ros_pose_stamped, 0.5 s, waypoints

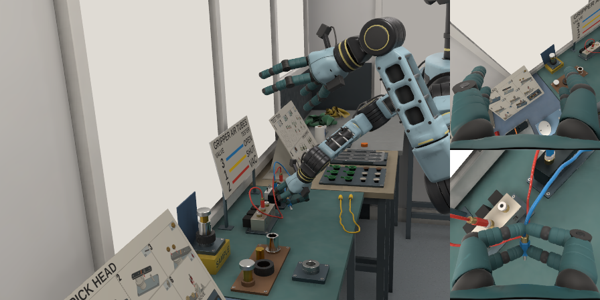R 555 -139 73, 55 -28 -79, -67 -70 -22, 0, tips 19 -6 109, 19 7 109, -19 10 108, -19 -10 108. L 394 439 559, 85 -21 -48, -43 -80 -41, 112, tips 19 66 131, 19 -66 131, -19 -66 131, -19 66 131. Base. Camera 147 1458 737, 35 -90 -27, -94 -34 -7
right_pose: {position: {x: 0.5553, y: -0.1387, z: 0.0730}, orientation: {x: 0.864, y: -0.385, z: 0.325, w: 0.016}}
right_gripper: {position: 0.0000}
right_thumb: {thumb_x: 0.0186, thumb_y: -0.0059, thumb_z: 0.1094}
right_index: {index_x: 0.0186, index_y: 0.0074, index_z: 0.1092}
right_middle: {middle_x: -0.0186, middle_y: 0.0097, middle_z: 0.1076}
right_ring: {ring_x: -0.0186, ring_y: -0.0102, ring_z: 0.1076}
left_pose: {position: {x: 0.3943, y: 0.4392, z: 0.5589}, orientation: {x: -0.803, y: 0.307, z: -0.507, w: 0.060}}
left_gripper: {position: 0.1117}
left_thumb: {thumb_x: 0.0186, thumb_y: 0.0661, thumb_z: 0.1310}
left_index: {index_x: 0.0186, index_y: -0.0661, index_z: 0.1310}
left_middle: {middle_x: -0.0186, middle_y: -0.0662, middle_z: 0.1310}
left_ring: {ring_x: -0.0186, ring_y: 0.0662, ring_z: 0.1310}
base: {forward: 0.0000, left: 0.0000, turn_left: 0.000}

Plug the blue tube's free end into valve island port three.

right_pose: {position: {x: 0.5899, y: -0.1415, z: 0.1040}, orientation: {x: 0.829, y: -0.224, z: 0.511, w: 0.018}}
right_thumb: {thumb_x: 0.0186, thumb_y: 0.0023, thumb_z: 0.1030}
right_index: {index_x: 0.0186, index_y: -0.0055, index_z: 0.0989}
right_middle: {middle_x: -0.0186, middle_y: 0.0006, middle_z: 0.1011}
right_ring: {ring_x: -0.0186, ring_y: -0.0003, ring_z: 0.0998}
left_pose: {position: {x: 0.3944, y: 0.4391, z: 0.5589}, orientation: {x: -0.803, y: 0.307, z: -0.507, w: 0.061}}
base: {forward: -0.0001, left: -0.0001, turn_left: 0.000}
